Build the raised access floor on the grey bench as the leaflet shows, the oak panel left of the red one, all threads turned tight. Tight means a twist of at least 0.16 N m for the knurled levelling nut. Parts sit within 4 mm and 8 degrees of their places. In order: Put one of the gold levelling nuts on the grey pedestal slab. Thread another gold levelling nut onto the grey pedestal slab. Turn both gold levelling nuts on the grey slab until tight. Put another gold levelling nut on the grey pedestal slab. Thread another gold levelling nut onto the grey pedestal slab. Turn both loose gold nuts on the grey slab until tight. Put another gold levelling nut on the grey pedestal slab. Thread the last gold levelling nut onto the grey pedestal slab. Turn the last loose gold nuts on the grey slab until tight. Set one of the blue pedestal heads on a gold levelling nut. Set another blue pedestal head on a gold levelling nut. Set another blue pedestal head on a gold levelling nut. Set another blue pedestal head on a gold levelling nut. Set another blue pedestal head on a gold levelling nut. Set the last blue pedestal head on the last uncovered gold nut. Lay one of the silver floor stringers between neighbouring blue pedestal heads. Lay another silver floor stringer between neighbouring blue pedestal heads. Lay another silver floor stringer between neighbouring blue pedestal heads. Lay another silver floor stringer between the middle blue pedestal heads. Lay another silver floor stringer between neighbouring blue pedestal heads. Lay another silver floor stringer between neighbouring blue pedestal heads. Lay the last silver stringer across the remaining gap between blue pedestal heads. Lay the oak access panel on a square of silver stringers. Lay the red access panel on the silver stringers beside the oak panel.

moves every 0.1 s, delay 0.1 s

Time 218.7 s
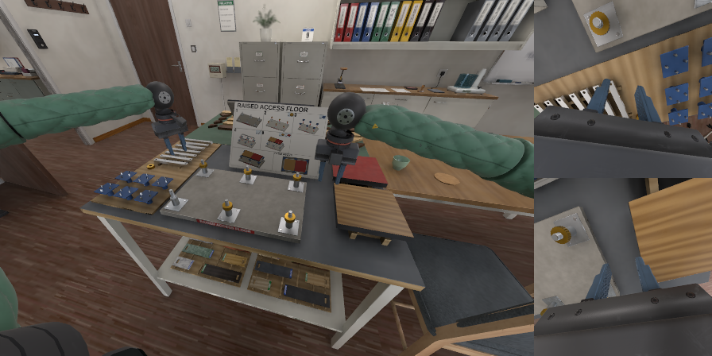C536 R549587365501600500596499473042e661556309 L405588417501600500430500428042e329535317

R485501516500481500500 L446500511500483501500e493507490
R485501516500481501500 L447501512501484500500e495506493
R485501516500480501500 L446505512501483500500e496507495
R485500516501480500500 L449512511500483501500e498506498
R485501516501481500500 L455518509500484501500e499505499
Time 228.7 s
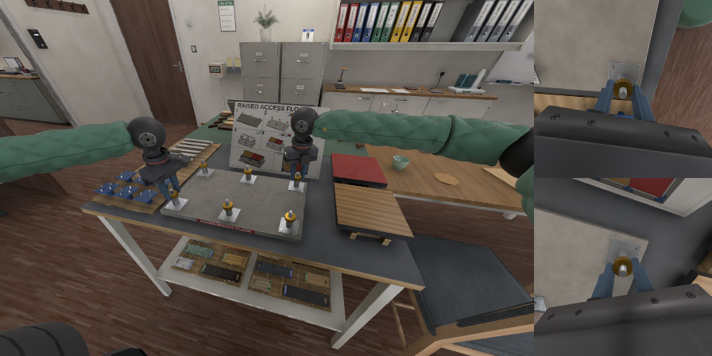C536 R530601388500600500600500505030e641540327 L421601364500600500445500416030e316547293

R501498499500557500500 L501499499500558500500
R501498499500558500500e496496502 L501499500500558500500e501498504
R501498499500557500500 L501499500500558500500
R501498499500556500500 L501499500500557500500
R501498499500556500500e496495502 L502499500501557500500
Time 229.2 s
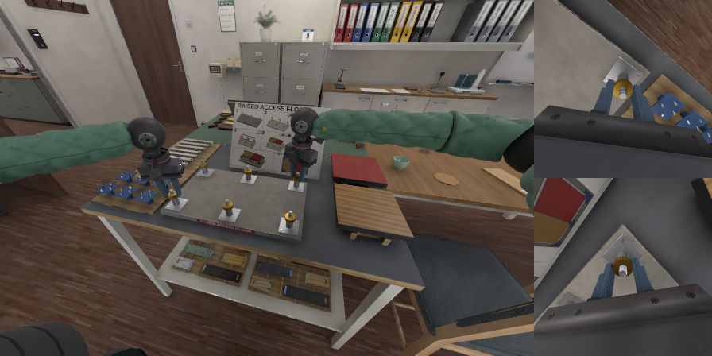C536 R530601388500600500562500421030e640537327 L421601364500600500400500496030e316547293

R501498499500557500500 L502499500501557500500
R501498499500558500500 L502499500500558500500e502498505
R502498498500557500500 L502499500500558500500
R502498498500557500500 L502499500500558499500
R501498498500557500500e495493502 L502499499500558499500e501498503
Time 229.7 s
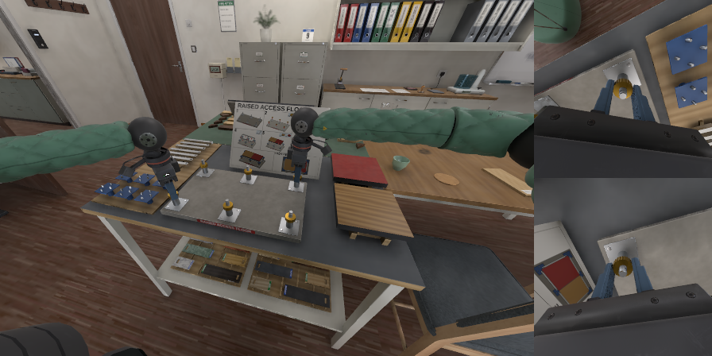C536 R530602388500600500464500407030e640534327 L421601364500600500446500584030e317548294

R501498498500557500500 L502499499500558499500
R501498498500557500500 L502499499500558499500
R501498498500558500500e494494503 L502499499500558499500
R501498498500557500500 L502499499500557500500
R501498498500557500500 L502499499500558500500
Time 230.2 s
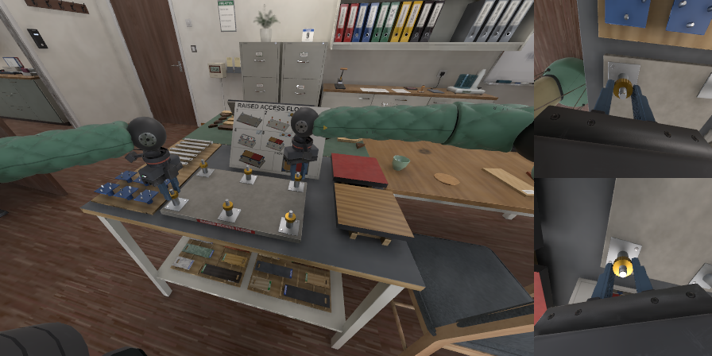C536 R530601388500600500401500485030e640530326 L421601363500600500545500589030e316548293

R501498498500556500500e494492503 L502499499500558499500e503497503
R501498498500556500500 L502499499500557499500
R501498498500556500500 L502499499500557500500
R501498498500558500500e494492502 L502499499500558500500
R501498498500556500500 L502499499500557499500
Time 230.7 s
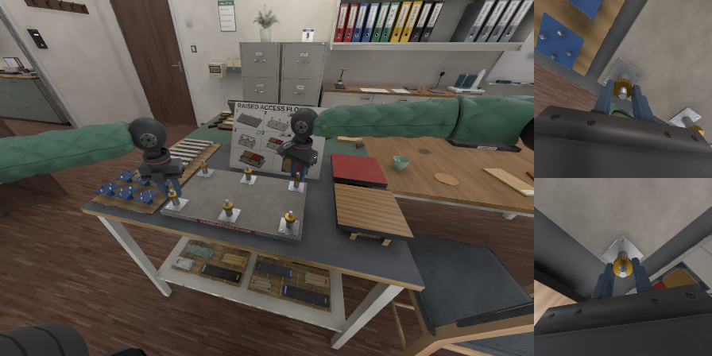C536 R530602388500600500438500579030e639525326 L421601364500600499600501504030e317548294

R501498498500553500500 L502499499500554499500
R501498498500534500500 L501499499500534500500
L501499499500513500500
hold
hold
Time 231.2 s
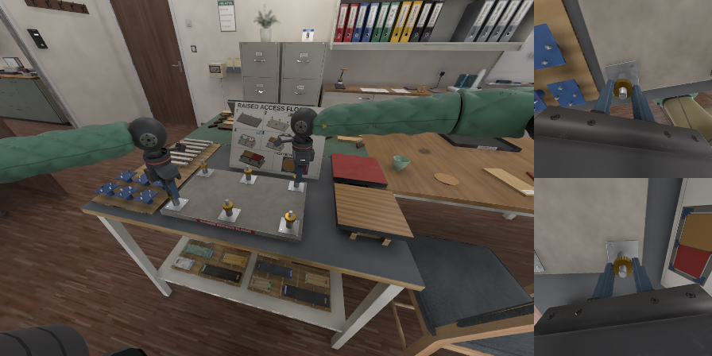C536 R530602388500600500505500600030e637521325 L421601364499600500578500438030e317548294

R501499499500500500500 L501498499
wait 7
R501499499500499500510 L501498499500499500510
R501498499500494500500 L501499499500494500500
R501498498500486500500 L501499499500486499500
R500498498500469500500 L501499498500469499500
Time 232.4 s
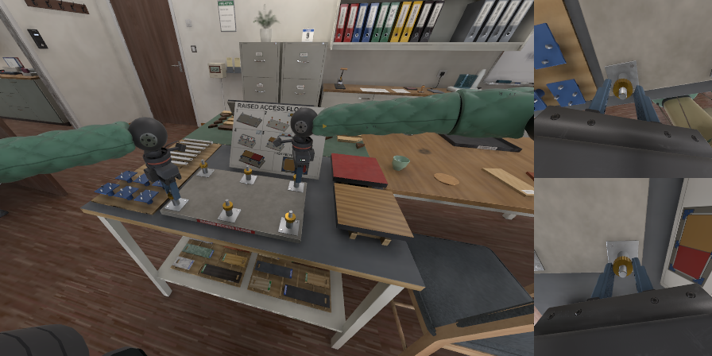C536 R530602388500600500502500600040e637521325 L421601364499600500580500440040e317548294

R500498498500452500500 L501499498500453500500
R500498499500445500500e499512504 L501499499500446501500
R501499499500443500500 L501498499500443501500
R501499499500443500500 L501498499500443500500
R501499499500443500500e499512504 L500498499500443500500e501497502
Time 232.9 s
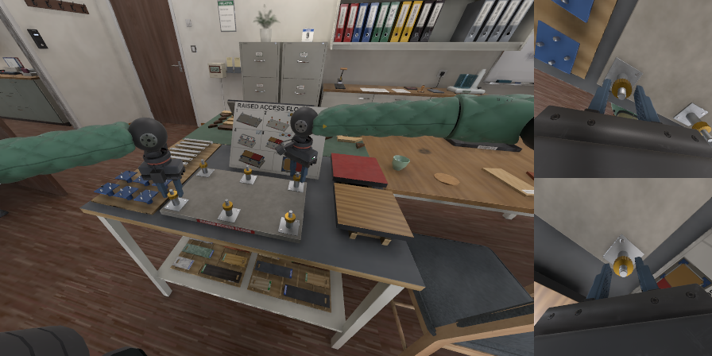C536 R530601388500600500428500570040e638526326 L421601364500600499599500517040e316549294

R500498499500444500500 L500498499500444500500
R500499498500444500500 L501498499500444500500
R500499499500443501500e500513503 L501499498500443500500
R501498499500443501500 L501499499500443501500
R501498499500442500500 L501498499500442501500
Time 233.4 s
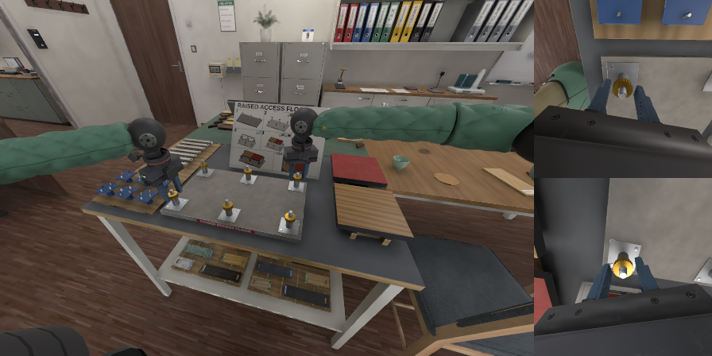C536 R530601388500600500404500473040e640531326 L421602364501600500535500594040e316549293

R501500499500443500500e497509504 L501498499500443500500
R500499499500443500500 L500498499500443500500
R500498499500443500500 L500498499500443500500e502496503
R501498498500443500500 L501498499500443500500
R501499499500444501500 L501498499500444500500
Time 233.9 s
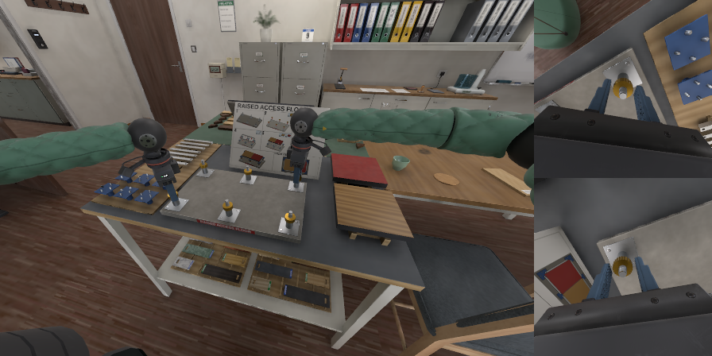C536 R530602388500600500477500403040e640535327 L421602364500600500435500576040e316549293

R501499499500442501500e498510503 L501499498500442500500
R501499499500443500500 L501499498500443500500
R501498499500443500500 L500498499500443500500
R501499499500443500500e497507503 L500498499500443500500
R501499499500443500500 L501498499500443500500e502497504
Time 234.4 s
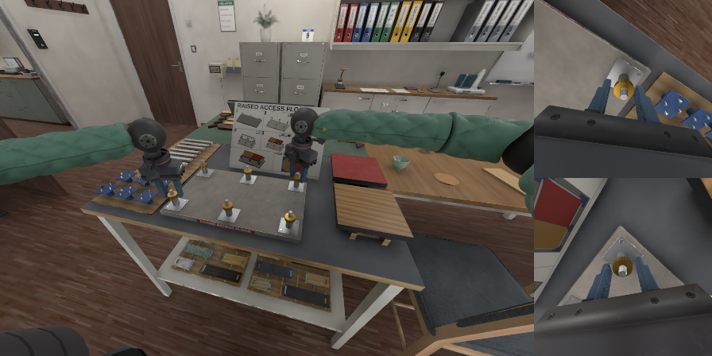C536 R530602388500600499572500431040e640539327 L421602364500600500402500483040e316549293

R500498498500447500500 L501499499500447500500
R500498498500466500500 L501498499500466501500
R501499499500487500500 L501498499500487501500
L501498499
hold
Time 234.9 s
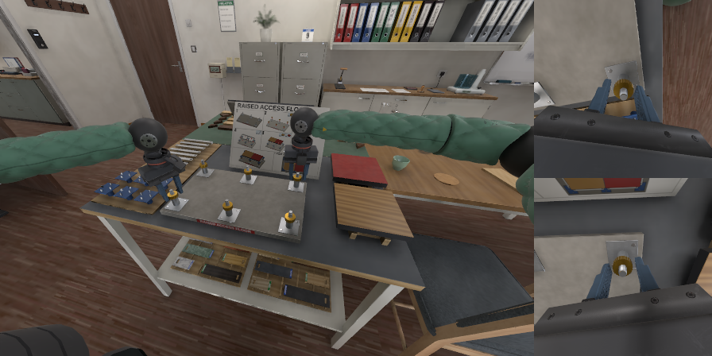C536 R530601388500600499600500495040e640540327 L421601364499600500437500422040e316548294

hold
hold
R500499499500506500480 L501498499500506500480
R500499499500514500500 L501498499500514500500
R501499499500530500500 L501498498500530500500
R501499499501545500500e498496501 L501498499500545499500
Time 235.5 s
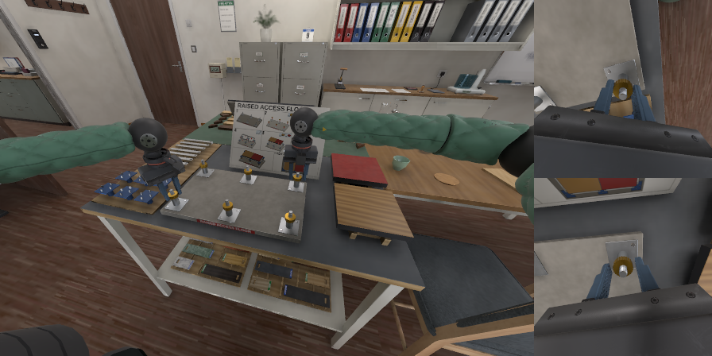C536 R530602388500600499599499486040e640540327 L421601363499600500430500428030e316548294

R501499499501552500500 L501498499500552499500
R501499499500554500500 L501498499500555500500e501498503
R501499499500553500500 L502499498500554500500
R501499499501555500500 L502499498500555499500
R501499499501553500500e497498502 L501499498500553499500
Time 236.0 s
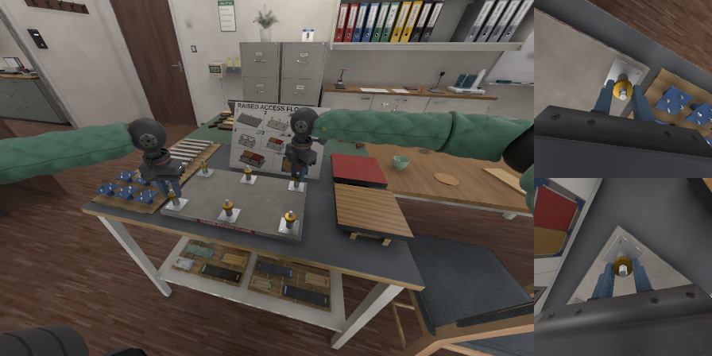C536 R530602388500600499550499413029e640537327 L421602363500600500401500512030e316549293

R501499499500553500500 L501499498500554500500
R501499499500554500500e496495502 L501499498500555500500
R502499498501554500500 L501499498500555500500e501498502
R502499498500554500500 L501499497500554500500
R502499498500553500500 L501498497500553500500
